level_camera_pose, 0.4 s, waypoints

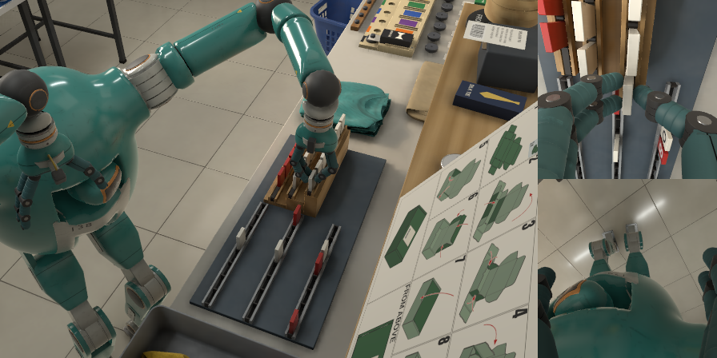R -373 715 673, -1 100 0, -80 -1 -60, 126, tips 0 -75 145, 12 74 147, -12 74 147. L 99 839 867, -2 100 1, 92 2 -38, 8, tips 0 13 145, 12 -11 147, -12 -11 147. Camera 963, 0 70 71, 100 0 0
R407679418499600500420499440126t500500500i500500500m500500500 L525710467498600501592502462008t500500500i500500500m500500500

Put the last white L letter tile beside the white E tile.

L525701467498600501594502467060t500529500i500471500m500471500
